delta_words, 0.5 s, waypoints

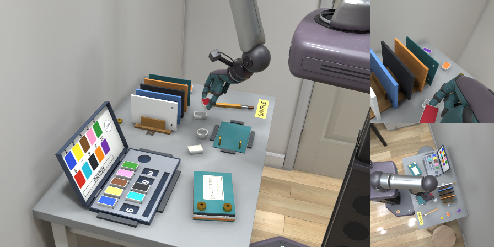R 94 604 1069, -36 93 -8, -23 0 97, 23, tips 15 20 124, 15 74 125, 7 43 69, -10 41 61, -21 40 55. Base. Camera 705, 2 54 84, 100 -4 0

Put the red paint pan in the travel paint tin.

R left 103 down 1 near 192 tipnear 2 ccw 31 tipleft 3 close 15t501505500i500495499m500500500r500500500l500500500 B500500500
